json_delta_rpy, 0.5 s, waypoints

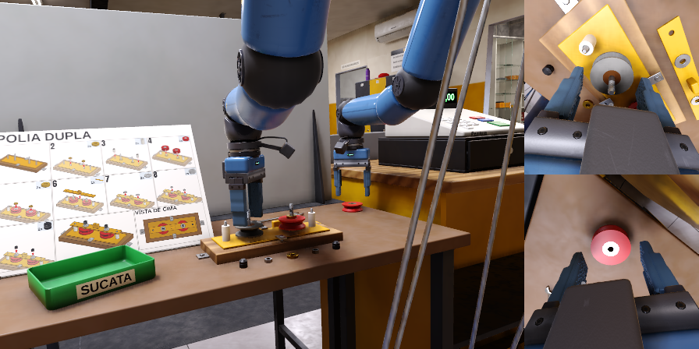R 494 -508 54, 0 0 -100, -93 -36 0, 70. L 490 -83 70, 0 0 -100, 37 -93 0, 70. Base. Camera -65 460 245, 68 -72 -12, -73 -68 -5

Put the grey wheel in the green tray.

{"right": {"position": {"x": 0.0, "y": -0.1, "z": -0.1}}, "left": {"position": {"x": 0.0, "y": -0.4, "z": -24.5}, "rotation": {"roll": -0.1, "pitch": -0.1, "yaw": 0.0}}, "base": {"forward": 0.0, "left": -0.1, "turn_left": 0.0}}
